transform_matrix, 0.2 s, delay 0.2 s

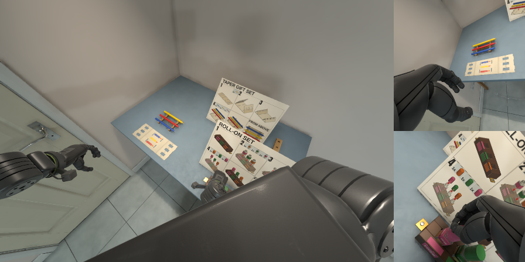R 243 -175 93, 0 0 -100, 64 -77 0, 0, tips 19 40 100, 20 50 104, 5 53 105, -8 36 48, -19 35 44. L 424 243 319, 0 0 -100, -94 33 0, 36, tips 13 -15 104, 20 -63 105, 6 -63 105, -8 -34 55, -18 -32 50. Base. Camera 121 -25 759, 53 -22 -82, -38 -92 0
right matrix: 0.772 0.636 0.004 0.243 0.636 -0.772 0.001 -0.175 0.004 0.002 -1.000 0.093; gripper: 0.000; thumb: 0.019 0.040 0.100; index: 0.020 0.050 0.104; middle: 0.005 0.053 0.105; ring: -0.008 0.036 0.048; little: -0.019 0.035 0.044
left matrix: -0.335 -0.942 0.000 0.424 -0.942 0.335 -0.001 0.243 0.001 0.000 -1.000 0.319; gripper: 0.036; thumb: 0.013 -0.015 0.104; index: 0.020 -0.063 0.105; middle: 0.006 -0.063 0.105; ring: -0.008 -0.034 0.055; little: -0.018 -0.032 0.050
base: 0.000 0.000 0.000

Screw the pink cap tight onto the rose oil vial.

right matrix: 0.771 0.637 0.000 0.240 0.637 -0.771 0.003 -0.174 0.002 -0.002 -1.000 0.095; gripper: 0.043; thumb: 0.011 0.009 0.104; index: 0.020 0.064 0.106; middle: 0.005 0.064 0.105; ring: -0.008 0.034 0.054; little: -0.017 0.033 0.048
left matrix: -0.335 -0.942 0.001 0.422 -0.942 0.335 0.000 0.242 -0.001 -0.001 -1.000 0.320; little: -0.017 -0.032 0.050
